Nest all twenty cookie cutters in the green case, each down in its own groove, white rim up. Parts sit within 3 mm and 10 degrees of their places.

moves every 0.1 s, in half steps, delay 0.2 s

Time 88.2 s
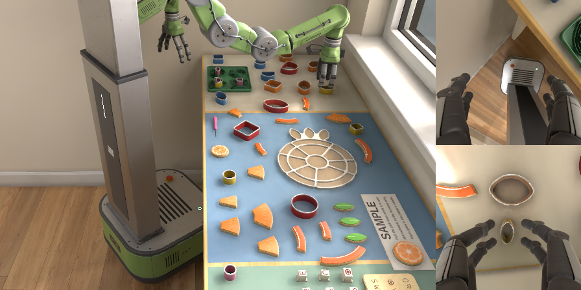C537 R610697614499600500511500599045t519470646i518530647m482530647r482470646e540646586 L457692664500600500570500428126t518574647i518426647m482426647r482574647e395650623

hold
hold
hold
hold
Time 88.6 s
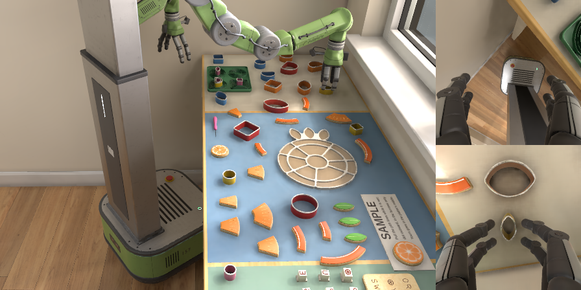C537 R611699613500600500515500599045t519470646i518530647m482530647r482470646e540646586 L457692664500600500570500428126t518574647i518426647m482426647r482574647e395650623

hold
R496496501
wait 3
R496514499t500505500i500494500m500494500r500505500
R496526499500502500500t500511500i500489500m500489500r500511500
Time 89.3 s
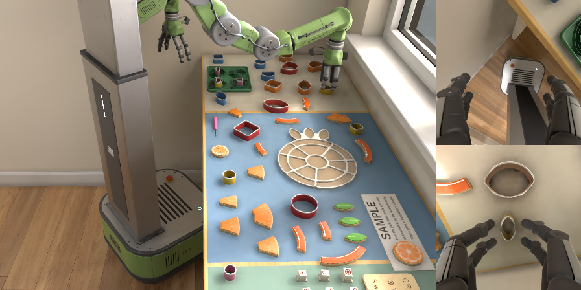C537 R611698614500600500515500599045t519470646i518530647m482530647r482470646e540647586 L457692664500600500570500428126t518574647i518426647m482426647r482574647e395650623

R496522499t500512500i500488500m500488500r500511500
R498510500t500505500i500496500m500496500r500504500
Rt500503499i500495498m500495498r500504499
Rt500502500i500498500m500497500r500502500
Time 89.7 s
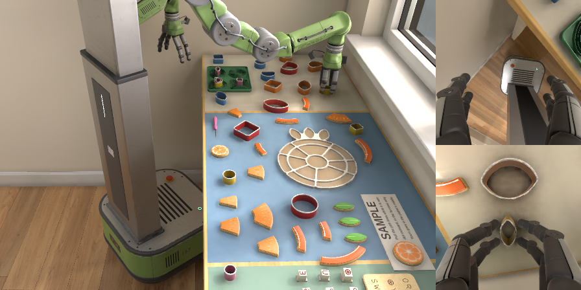C537 R611702614500600500515500599023t519481647i518520647m482520647r482480646e540648586 L457692664500600500570500428126t518574647i518426647m482426647r482574647e395650623

Rt500503500i500496500m500496500r500504500
Rm500501501
Rt500501499i500498499m500497498r500503499
Rm500496498
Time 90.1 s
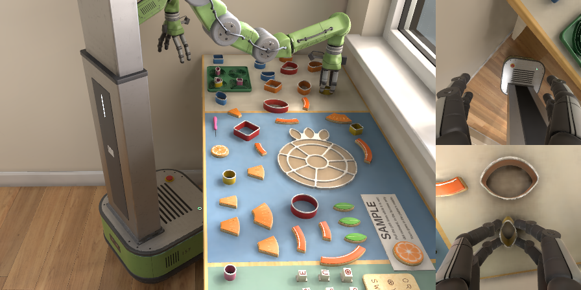C537 R611703614500600500515500599019t519483646i518517646m482518647r482481647e540648586 L457692664500600500570500428126t518574647i518426647m482426647r482574647e395650623

R498494500
R498488500m500497499
R498476500
R496464499
